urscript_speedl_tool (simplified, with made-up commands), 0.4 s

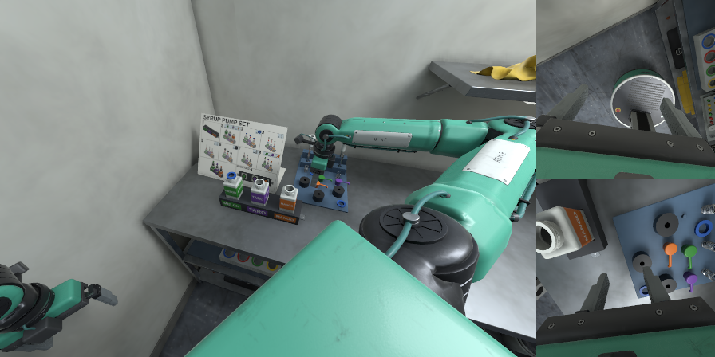R 182 480 491, -1 100 0, 38 0 93, 52. L -423 514 65, 0 100 0, 77 0 64, 110. Base. Head -40 44. Camera 633, 0 70 72, 100 0 0

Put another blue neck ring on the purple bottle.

right: speedl(in_tool([-0.205, 0.065, 0.170, 0.00, 0.00, 0.64]), a=5)
right: rq_move(134)
left: speedl(in_tool([0.000, 0.000, 0.000, 0.00, 0.00, 0.00]), a=5)
left: rq_move(0)
set_base([0.000, 0.000, 0.000])
set_head([0.00, 0.00])
